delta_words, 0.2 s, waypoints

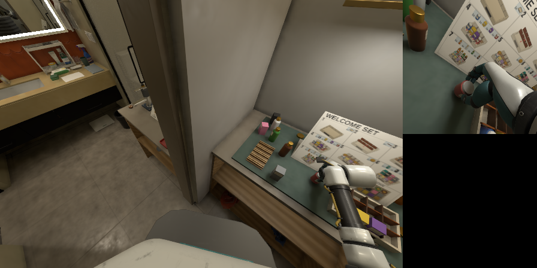R 596 643 287, 0 100 0, 66 0 75, 37, tips 15 19 124, 24 71 125, 6 71 125, -10 41 58, -22 41 52. Base. Camera 719, 0 75 66, 100 0 0

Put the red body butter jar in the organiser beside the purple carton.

R right 16 up 32 away 1 tipaway 1 cw 2 tipleft 1 close 15t501510498i500494499m500496499r500500499l500500499 B500500500
